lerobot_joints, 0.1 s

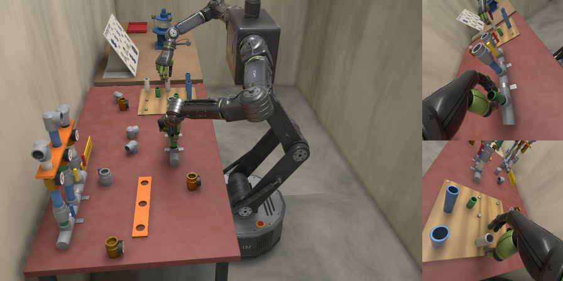R joints 54 83 -76 109 110 -44 -54, 378 -321 873, 0 0 -100, 44 90 1, 43, tips 15 18 124, 24 75 126, 6 76 126, -10 41 66, -22 39 59. L joints 62 81 -84 115 110 -44 -54, 356 270 884, -1 -4 -100, -32 95 -4, 18, tips 15 -32 123, 24 -64 125, 6 -65 125, -10 -43 56, -22 -41 51. Torso joints 441. Base. Camera 351 1478 1702, -10 -82 -57, -99 10 2
{"right_j1.pos": 53.8, "right_j2.pos": 82.8, "right_j3.pos": -76.0, "right_j4.pos": 108.7, "right_j5.pos": 109.8, "right_j6.pos": -43.6, "right_j7.pos": -54.5, "right_grip.pos": 45, "right_thumb_x.pos": 15.1, "right_thumb_y.pos": 17.5, "right_thumb_z.pos": 124.3, "right_index_x.pos": 23.6, "right_index_y.pos": 75.3, "right_index_z.pos": 125.8, "right_middle_x.pos": 5.9, "right_middle_y.pos": 76.2, "right_middle_z.pos": 125.6, "right_ring_x.pos": -10.1, "right_ring_y.pos": 40.6, "right_ring_z.pos": 65.9, "right_little_x.pos": -21.6, "right_little_y.pos": 39.1, "right_little_z.pos": 59.4, "left_j1.pos": 61.9, "left_j2.pos": 81.0, "left_j3.pos": -84.1, "left_j4.pos": 115.0, "left_j5.pos": 109.6, "left_j6.pos": -44.2, "left_j7.pos": -53.6, "left_grip.pos": 18, "left_thumb_x.pos": 15.5, "left_thumb_y.pos": -32.0, "left_thumb_z.pos": 123.4, "left_index_x.pos": 24.1, "left_index_y.pos": -63.8, "left_index_z.pos": 124.6, "left_middle_x.pos": 6.4, "left_middle_y.pos": -65.4, "left_middle_z.pos": 124.7, "left_ring_x.pos": -10.4, "left_ring_y.pos": -43.0, "left_ring_z.pos": 55.9, "left_little_x.pos": -21.6, "left_little_y.pos": -41.4, "left_little_z.pos": 51.4, "t1.pos": 441.2, "forward.pos": 0.0, "left.pos": 0.0, "turn_left.pos": 0.0}

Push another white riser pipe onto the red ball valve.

{"right_j1.pos": 53.3, "right_j2.pos": 82.4, "right_j3.pos": -76.3, "right_j4.pos": 108.3, "right_j5.pos": 109.6, "right_j6.pos": -43.0, "right_j7.pos": -54.7, "right_grip.pos": 44, "right_thumb_x.pos": 15.2, "right_thumb_y.pos": 19.5, "right_thumb_z.pos": 123.8, "right_index_x.pos": 23.6, "right_index_y.pos": 73.8, "right_index_z.pos": 125.3, "right_middle_x.pos": 5.9, "right_middle_y.pos": 75.2, "right_middle_z.pos": 125.1, "right_ring_x.pos": -10.2, "right_ring_y.pos": 40.9, "right_ring_z.pos": 66.0, "right_little_x.pos": -21.4, "right_little_y.pos": 39.2, "right_little_z.pos": 59.3, "left_j1.pos": 61.3, "left_j2.pos": 80.6, "left_j3.pos": -84.4, "left_j4.pos": 114.6, "left_j5.pos": 109.1, "left_j6.pos": -43.8, "left_j7.pos": -53.8, "left_grip.pos": 3, "left_thumb_x.pos": 18.5, "left_thumb_y.pos": -56.0, "left_thumb_z.pos": 114.4, "left_index_x.pos": 22.2, "left_index_y.pos": -53.0, "left_index_z.pos": 120.9, "left_middle_x.pos": 5.8, "left_middle_y.pos": -52.9, "left_middle_z.pos": 119.6, "left_ring_x.pos": -10.6, "left_ring_y.pos": -42.8, "left_ring_z.pos": 55.8, "left_little_x.pos": -21.1, "left_little_y.pos": -41.3, "left_little_z.pos": 51.4, "t1.pos": 441.2, "forward.pos": -0.2, "left.pos": 0.2, "turn_left.pos": 0.0}
